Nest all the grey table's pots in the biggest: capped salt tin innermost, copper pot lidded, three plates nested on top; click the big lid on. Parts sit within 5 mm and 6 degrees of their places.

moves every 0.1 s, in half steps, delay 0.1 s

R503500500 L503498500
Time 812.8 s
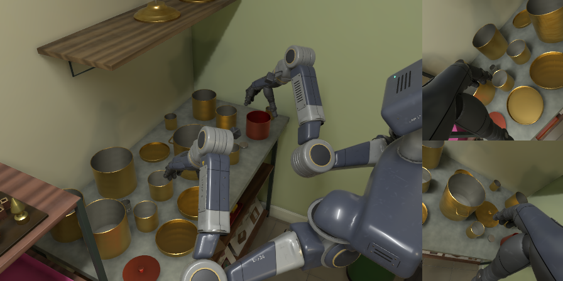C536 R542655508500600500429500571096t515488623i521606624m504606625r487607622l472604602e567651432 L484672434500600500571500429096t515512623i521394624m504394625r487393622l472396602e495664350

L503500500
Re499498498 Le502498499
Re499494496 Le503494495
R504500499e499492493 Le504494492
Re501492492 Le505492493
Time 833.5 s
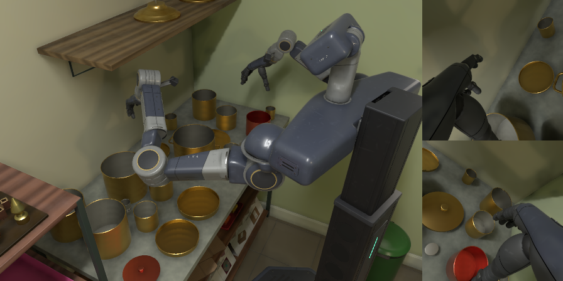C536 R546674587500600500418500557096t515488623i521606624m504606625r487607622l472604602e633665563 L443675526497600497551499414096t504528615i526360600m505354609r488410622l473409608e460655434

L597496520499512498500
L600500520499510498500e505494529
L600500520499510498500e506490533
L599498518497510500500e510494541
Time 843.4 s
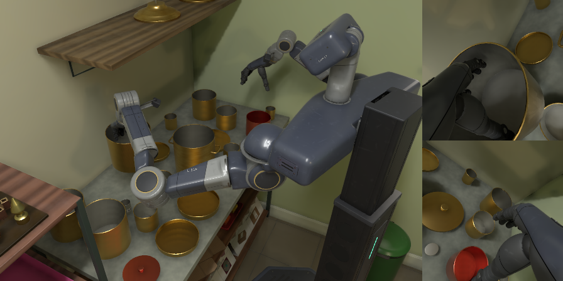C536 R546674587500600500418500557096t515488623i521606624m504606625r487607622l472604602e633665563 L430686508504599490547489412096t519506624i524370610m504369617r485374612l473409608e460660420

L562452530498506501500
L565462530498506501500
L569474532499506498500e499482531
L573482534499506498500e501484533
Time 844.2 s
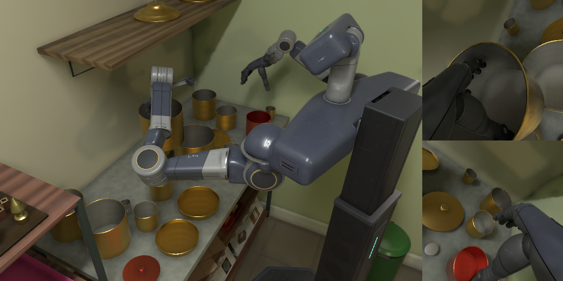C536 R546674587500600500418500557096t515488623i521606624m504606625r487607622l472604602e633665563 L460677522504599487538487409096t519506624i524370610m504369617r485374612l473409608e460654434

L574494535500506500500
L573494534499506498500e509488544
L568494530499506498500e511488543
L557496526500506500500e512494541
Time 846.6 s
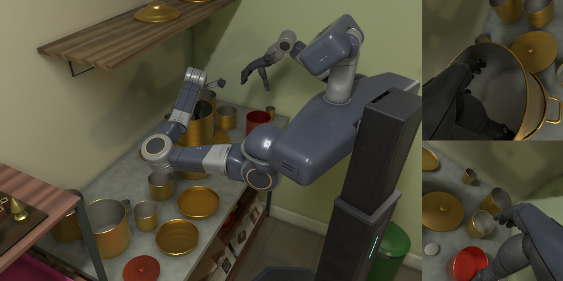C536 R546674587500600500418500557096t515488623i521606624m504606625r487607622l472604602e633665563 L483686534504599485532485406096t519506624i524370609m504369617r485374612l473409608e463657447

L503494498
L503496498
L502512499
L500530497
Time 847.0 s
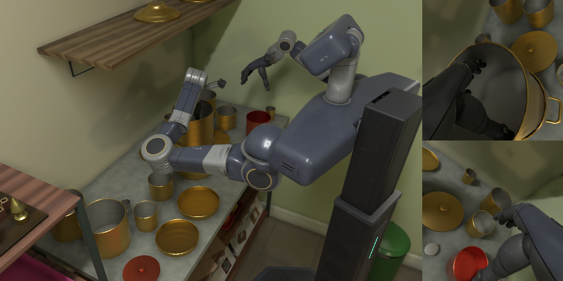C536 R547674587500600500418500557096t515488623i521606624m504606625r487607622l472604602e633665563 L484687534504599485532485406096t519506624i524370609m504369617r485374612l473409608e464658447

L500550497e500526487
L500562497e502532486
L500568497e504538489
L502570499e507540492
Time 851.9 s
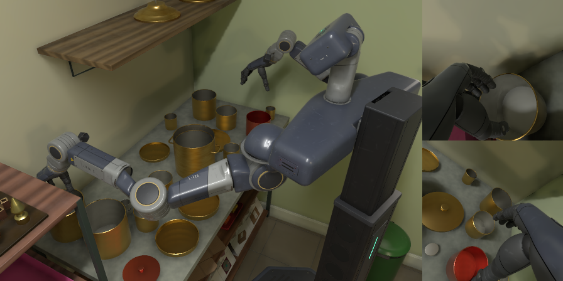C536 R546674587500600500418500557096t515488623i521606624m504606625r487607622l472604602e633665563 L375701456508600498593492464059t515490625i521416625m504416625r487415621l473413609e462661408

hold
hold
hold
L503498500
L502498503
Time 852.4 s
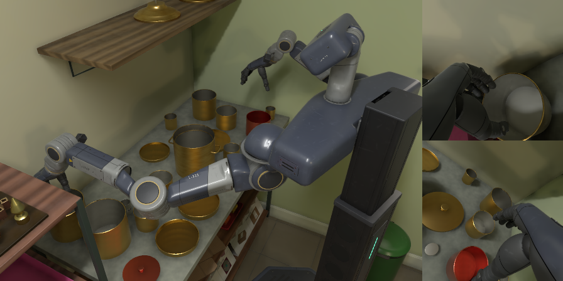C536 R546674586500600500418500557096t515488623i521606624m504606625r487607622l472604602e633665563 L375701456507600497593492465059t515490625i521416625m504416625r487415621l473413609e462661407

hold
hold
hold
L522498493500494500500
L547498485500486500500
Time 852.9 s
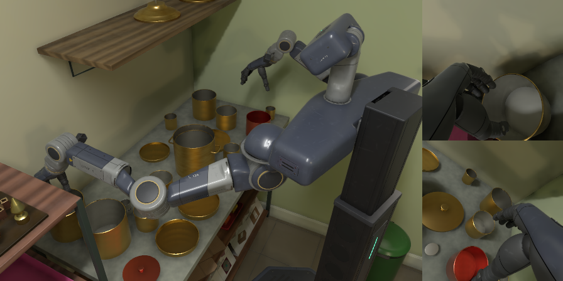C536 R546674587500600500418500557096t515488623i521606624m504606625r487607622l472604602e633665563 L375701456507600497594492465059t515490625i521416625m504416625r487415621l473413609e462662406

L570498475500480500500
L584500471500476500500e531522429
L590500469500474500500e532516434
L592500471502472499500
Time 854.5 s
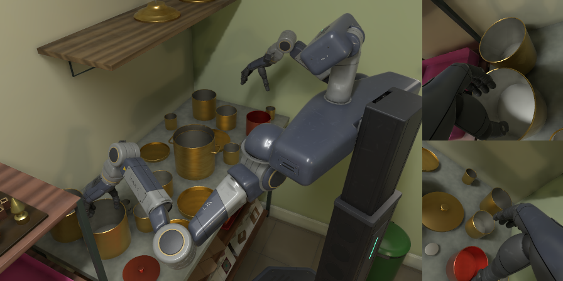C536 R546674587500600500418500557096t515488623i521606624m504606625r487607622l472604602e633665563 L414709443507600500600493506059t515490625i521416625m504416625r487415621l473413609e479678380

L502574499e516530500
L502556499e512524503
L502530499
L502510499
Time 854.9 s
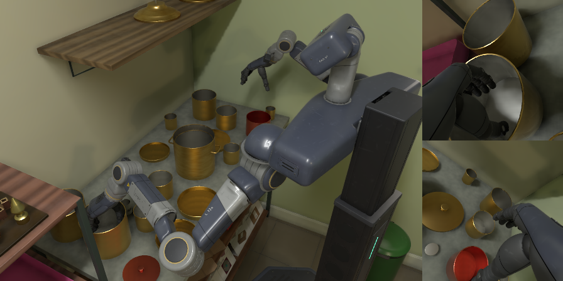C536 R546673587500600500418500557096t515488623i521606624m504606625r487607622l472604602e633665563 L414724443508600500600493506059t515490625i521416625m504416625r487415621l473413609e482683380

hold
L503498500
Lt499509500i500492500m500492500r500492500
Lt497518499i499495501m500482500r500486500
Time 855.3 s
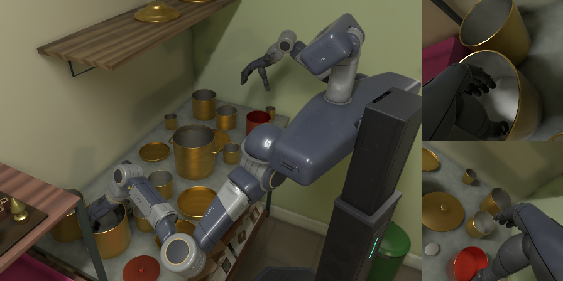C536 R546674587500600500418500557096t515488623i521606624m504606625r487607622l472604602e633665563 L414725443507600500600493506063t514492625i521414625m504414625r487413621l473413609e482683380

Lt496523497i501483498m501482500r499483498
Lt497523494i502483497m501482498r498483497
Lt498522491i503483496m501482496r498483495
Lt498521489i502483494m500482495r498483494
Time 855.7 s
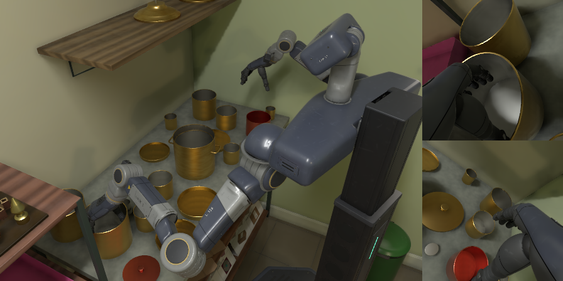C536 R546674587500600500418500557096t515488623i521606624m504606625r487607622l472604602e633665563 L414725443507600500600493506096t510513622i523394623m505392625r486393619l473413609e482683380

Lt500521489i502484493m500482494r498483493
Lt502522488i501484492m500482494r498484493
L500496497500500500500t505524487i502485491m499483493r497484492
Lt508526487i502485491m499483493r496484492
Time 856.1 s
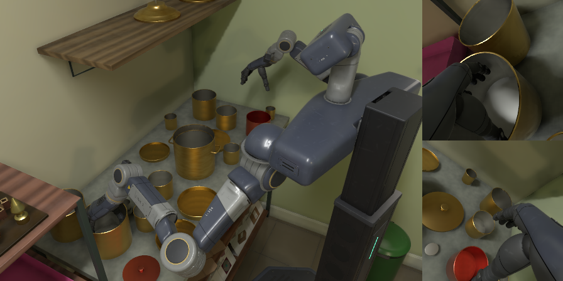C536 R546674587500600500418500557096t515488623i521606624m504606625r487607622l472604602e633665563 L414725443509600500599491506096t507508623i523382618m504384624r486385617l473413609e482683381

Lt510527487i503485490m499483492r495484491
Lt512526489i504485490m500483492r495484491
hold
L501498502
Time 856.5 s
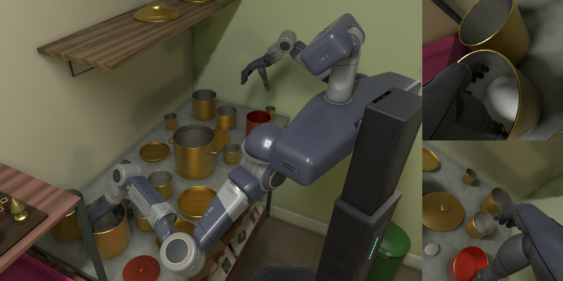C536 R546674586500600500418500557096t515488623i521606624m504606625r487607622l472604602e633665563 L414724443509600500599491506096t511503625i524378616m504378622r486380616l473413609e482683381

L501492502
L503484500
L502476499
L502474499
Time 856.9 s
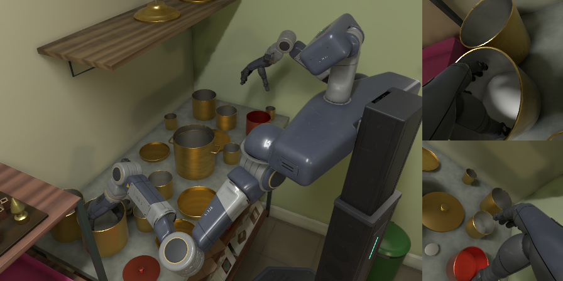C536 R546674587500600500418500557096t515488623i521606624m504606625r487607622l472604602e633665563 L414722443508600500599492506096t517501626i524374614m504374620r486378615l473413609e481682380

L503478500
hold
hold
hold
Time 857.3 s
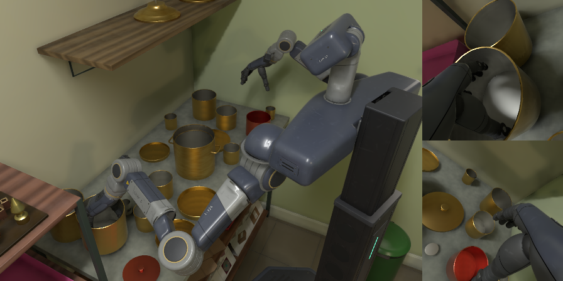C536 R546674586500600500418500557096t515488623i521606624m504606625r487607622l472604602e633665563 L414720444508600500599492506096t517501626i524374614m504374620r486378615l473413609e481681380

L503476498500504500500
L504452499500508500500
L504428502498512501500e483462495
L510414510498518501500e481454495
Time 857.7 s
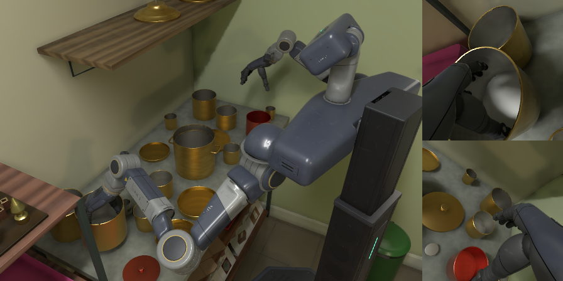C536 R546674586500600500418500557096t515488623i521606624m504606625r487607622l472604602e633665563 L414709444508600499600492499096t517500626i524374614m504374620r486378615l473413609e479677380

L525412531500522500500e477458506
L542422553500524500500e472462517
L555438569499524498500e470468526
L562454578499524498500e467474536
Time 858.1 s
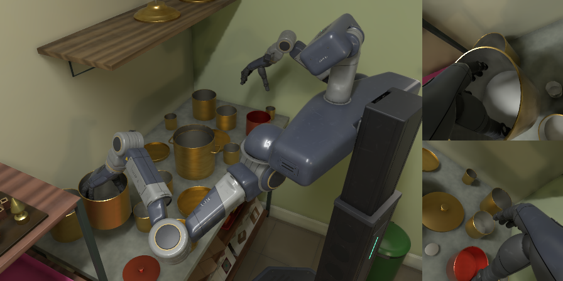C536 R546674586500600500418500557096t515488623i521606624m504606625r487607622l472604602e633665563 L422695454509600498598491483096t517500626i524374614m504374620r486378615l473413609e474669382

L564462584500522500500e466478545
L565462581500522500500e466476553
L564462580499522498500e467476555
L564462580499522498500e467472562
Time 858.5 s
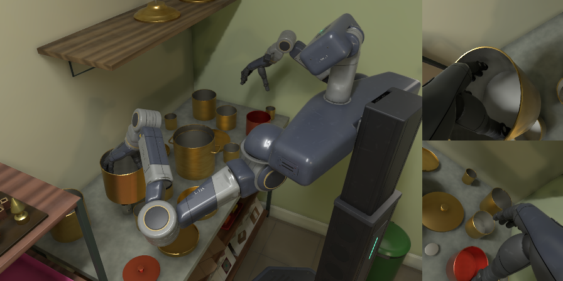C536 R546674587500600500418500557096t515488623i521606624m504606625r487607622l472604602e633665563 L436688472509599495594490466096t517500626i524374614m504374620r486378615l473413609e467664393

L565462581500522500500e470470565
L565462581500520500500e472472568
L565464581500522500500e477472577
L563466583500522500500e482472583
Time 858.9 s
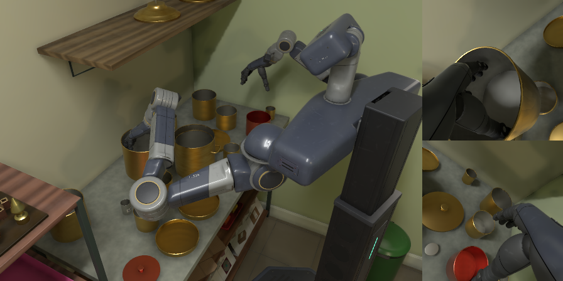C536 R546674587500600500418500557096t515488623i521606624m504606625r487607622l472604602e633665563 L450681490509599493587489451096t517500626i524374614m504374620r486378615l473413609e461657408

L566474583500522500500e487476580
L566482583500522500500e492482580
L566488583499522498500e499482585
L566494583499520498500e504484586
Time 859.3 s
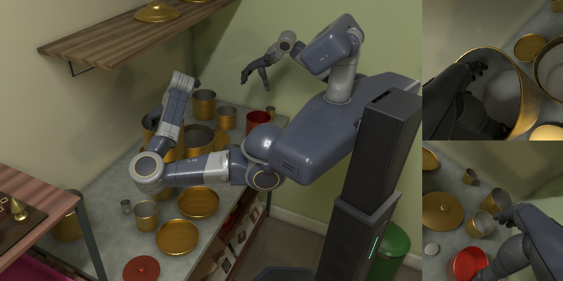C536 R546674587500600500418500557096t515488623i521606624m504606625r487607622l472604602e633665563 L464677509508599490577488437096t517500626i524374614m504374620r486378615l473413609e459652427

L567496585502522499500e510488584
L566496583502522499500e516492584
L561496577500520500500e519490579
L554496567501518502500e521492568
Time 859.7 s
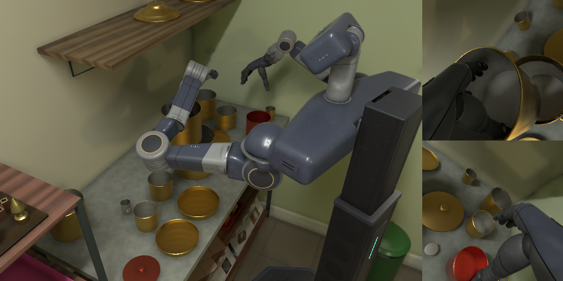C536 R547674587500600500418500557096t515488623i521606624m504606625r487607622l472604602e633665563 L479677527508599488566486426096t517500626i524374614m504374620r486378615l473413609e463650446

L539502549503514500500e517500548
L524510527502510499500e510506525
L509508508e502504506
L502500499501502502500
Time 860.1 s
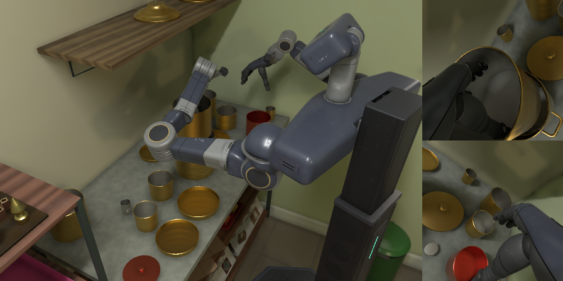C536 R547674587500600500418500557096t515488623i521606624m504606625r487607622l472604602e633665563 L485679535507599488559486421096t517500626i524374614m504374620r486378615l473413609e465650452

hold
hold
hold
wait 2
L501496494
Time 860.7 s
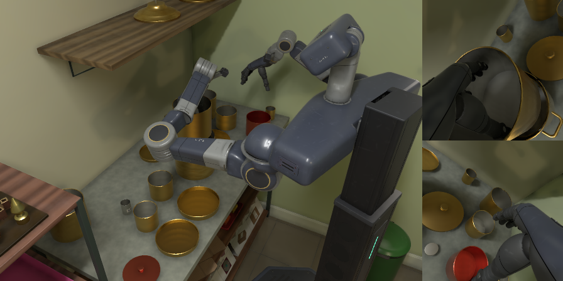C536 R547674587500600500418500557096t515488623i521606624m504606625r487607622l472604602e633665563 L484679535506599488559487421096t517500626i524374614m504374620r486378615l473413609e465650452

hold
hold
hold
L500512497
L500530497499500498500
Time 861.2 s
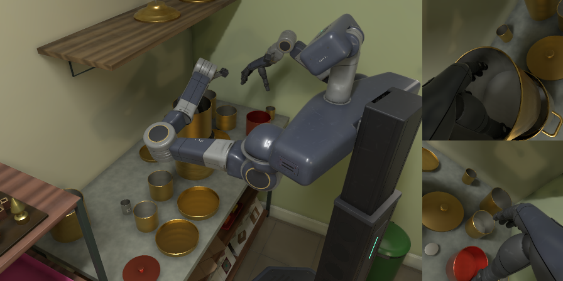C536 R547674587500600500418500557096t515488623i521606624m504606625r487607622l472604602e633665563 L484680535506599488559487421096t517500626i524374614m504374620r486378615l473413609e465651452

L502542496
L502544496
L502540496
L500530497
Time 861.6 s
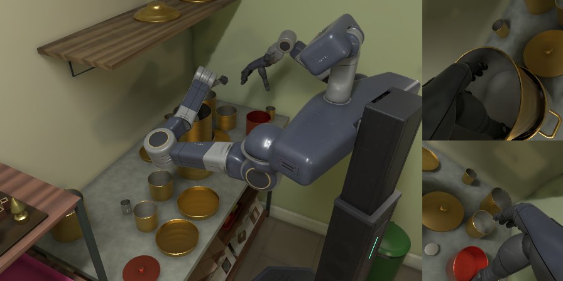C536 R546674587500600500418500557096t515488623i521606624m504606625r487607622l472604602e633665563 L484690535507599487559485421096t517500626i524374614m504374620r486378615l473413609e465657450

L500514497
hold
hold
hold
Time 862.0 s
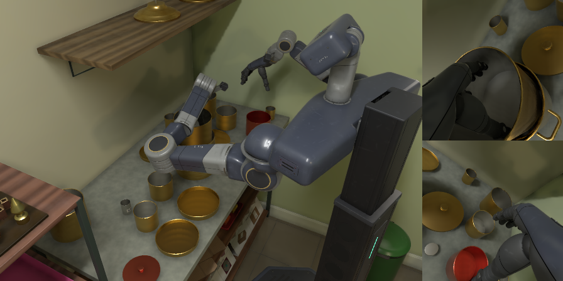C536 R547674587500600500418500557096t515488623i521606624m504606625r487607622l472604602e633665563 L484693535507599487559485421096t517500626i524374614m504374620r486378615l473413609e465659450

L502512499e501502502
L502534499e501516494
L500554497e502528493
L500566497e503534490
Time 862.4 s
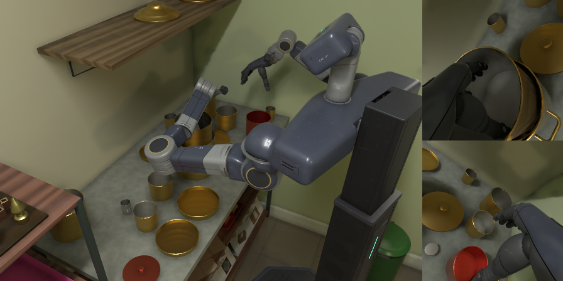C536 R547674587500600500418500557096t515488623i521606624m504606625r487607622l472604602e633665563 L485701535507599487559485421096t517500626i524374614m504374620r486378615l473413609e465662449

L502570499e506538495
L502570499e507538492
L502560496e506530495
L502548496e506526495
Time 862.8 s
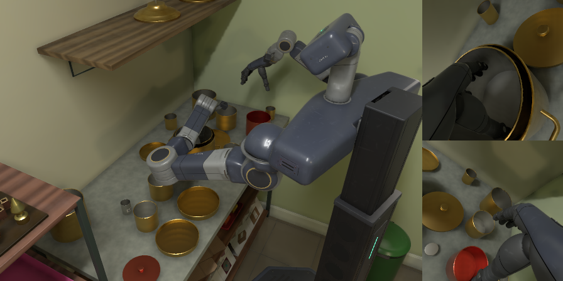C536 R546674587500600500418500557096t515488623i521606624m504606625r487607622l472604602e633665563 L485717535508599487559485421096t517500626i524374614m504374620r486378615l473413609e466670447

L502534499e506520498
L502520499e503508500
L500508497
hold
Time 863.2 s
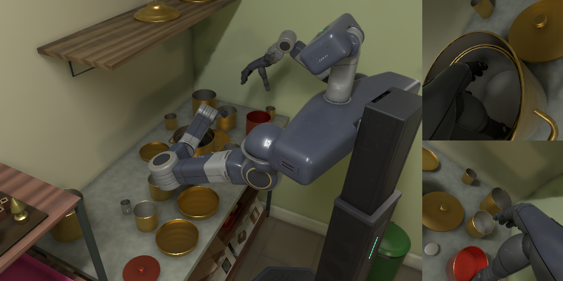C536 R547674587500600500418500557096t515488623i521606624m504606625r487607622l472604602e633665563 L485723535507599487559485421096t517500626i524374614m504374620r486378615l473413609e467672447

hold
L498496501t496515495i499510505m500515504r500507503l500503500
L495496504t498495499i497537512m500531505r501527507l500504500
L497496502t499494499i497536511
L498494501t501489500i498526505m500516501r501519503l499503500
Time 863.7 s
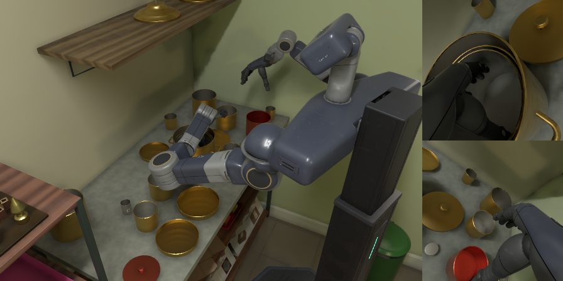C536 R547674587500600500418500557096t515488623i521606624m504606625r487607622l472604602e633665563 L484722536507599488559486421090t514502625i522398624m504397625r487396620l473416610e467672447

L500474497t501492499i499514500m500512500r501513500
L502446493t500492500i500511500m500512500r500512500
L504416492t500491500i500505500m500512500r500512500
L502396493t500496500i500503500m500505500r500505500e490446510
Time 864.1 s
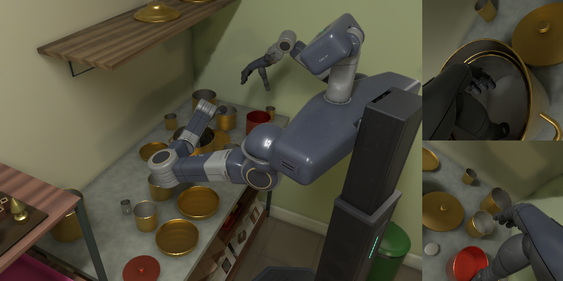C536 R546674587500600500418500557096t515488623i521606624m504606625r487607622l472604602e633665563 L484711535507599488559486421056t515489624i521420625m504416625r487416622l472419610e466668448

L497390492499500498500t500497500m500505500r500504500e490436510
L485400484499498498500t500494500i500505500m500502500
L454438462500492500500t501479497i500512499m500506499
L423478441500488500500t500496500i500502500m500502500
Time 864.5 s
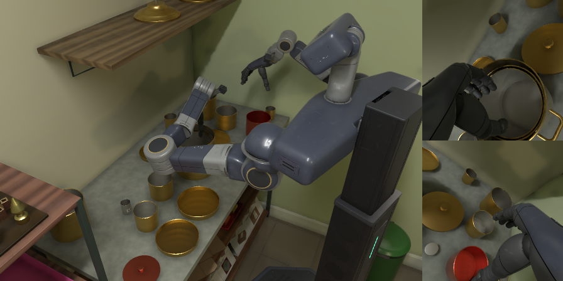C536 R547674587500600500418500557096t515488623i521606624m504606625r487607622l472604602e633665563 L482692533508599488560486421047t515483624i521423625m504420625r487420622l472419610e463657446

L410502431500486500500t500506500i500495500e482510422
L410510431501486502500e486510422
L410510431501486502500e491510425
L411510433500486500500i500499500e497514428
